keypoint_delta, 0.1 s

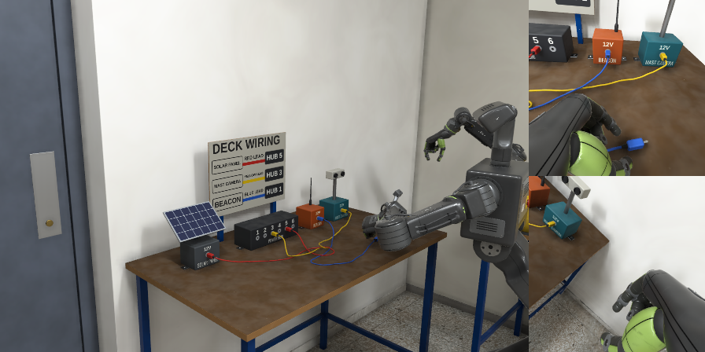R 769 408 2131, 0 100 -1, -81 0 58, 17, tips 15 24 124, 15 70 126, 6 44 74, -10 40 66, -21 39 60. L 447 646 1791, 34 76 55, 86 -1 -52, 17, tips 15 -25 124, 15 -70 125, 6 -43 74, -10 -40 66, -21 -39 59. Base. Camera 692, 0 23 97, 100 0 0

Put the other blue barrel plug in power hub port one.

R500500500497500502504500497t500501500i500500500m500500500r500500500l500500500 L502510518504499497496499502t500500500i500500500m500500500r500500500l500500500
